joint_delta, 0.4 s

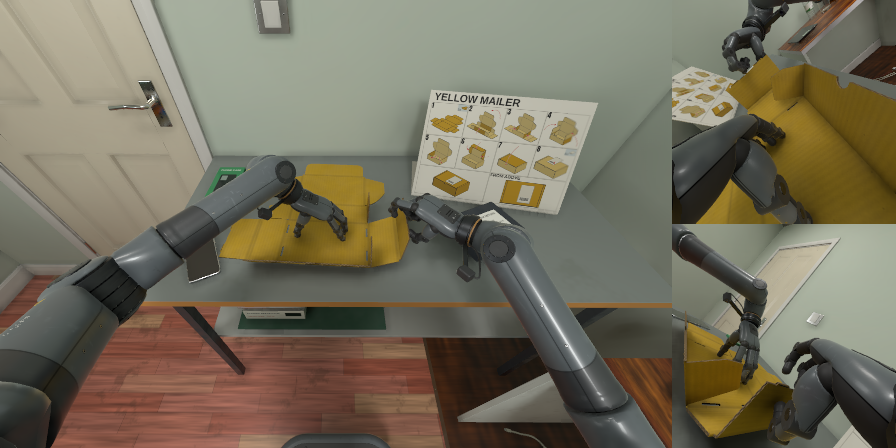R joints -1 34 -6 122 74 -42 -34, 558 -153 99, 45 48 -75, 52 55 66, 24, tips 17 18 108, 26 74 109, 6 44 75, -13 40 67. L joints 49 35 -45 83 87 -69 -51, 597 40 16, 3 -4 -100, 3 100 -3, 96, tips 17 14 121, 29 -106 123, 6 -107 124, -18 -107 121. Torso joints 621. Base. Head 0 47. Camera 124 -2 556, 69 0 -73, 0 -100 0

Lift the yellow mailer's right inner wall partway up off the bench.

R625491394514276379748499t501500500i500500500m500500500r500500500 L501489484469492496491493t499494501i500500500m500529503 T499 B500500500
